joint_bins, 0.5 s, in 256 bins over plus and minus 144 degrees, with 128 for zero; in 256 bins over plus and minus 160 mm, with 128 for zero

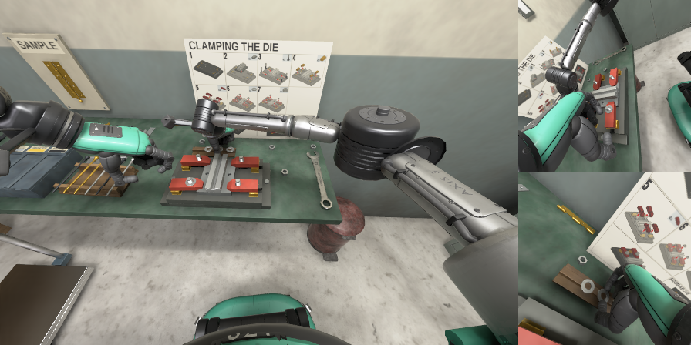R joints 89 3 -94 67 47 -74 80, 606 82 12, 0 0 -100, 99 -12 0, 10, tips 17 28 107, 18 63 107, 6 43 66, -10 40 59, -21 40 53. L joints 109 84 -96 127 110 -59 -27, 396 201 132, 1 0 -100, -39 92 0, 23, tips 16 -20 106, 17 -73 108, 6 -44 75, -10 -40 66, -21 -39 60. Torso joints 230. Base. Camera 143 -8 427, 64 -7 -76, -9 -100 1

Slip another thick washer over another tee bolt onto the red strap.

131 133 131 137 130 124 126 0 128 128 128 128 128 128 128 129 128 127 129 127 128 128 128 128 128 128 128 128 128 128 63 128 128 128 128 128 128 128 128 128 128 128 128 128 128 128 128 128 128 128
